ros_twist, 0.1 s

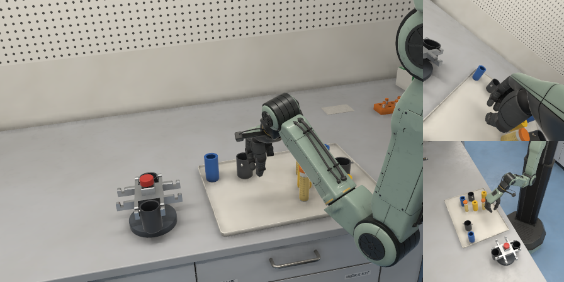R 528 -143 1055, 4 -3 -100, 76 -65 5, 13, tips 19 40 148, 31 72 150, 8 72 150, -13 48 79. Base. Camera -63 707 1686, 59 -66 -46, -77 -63 -7

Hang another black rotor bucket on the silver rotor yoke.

twist: {linear: {x: -0.116, y: -0.197, z: -0.013}, angular: {x: 0.04, y: 0.02, z: 0.00}}
gripper: {position: 0.013}
thumb: {thumb_x: 0.000, thumb_y: 0.000, thumb_z: 0.000}
index: {index_x: 0.000, index_y: 0.000, index_z: 0.000}
middle: {middle_x: 0.000, middle_y: 0.000, middle_z: 0.000}
ring: {ring_x: 0.000, ring_y: 0.000, ring_z: 0.000}
cmd_vel: {linear: {x: 0.000, y: 0.000}, angular: {z: 0.00}}
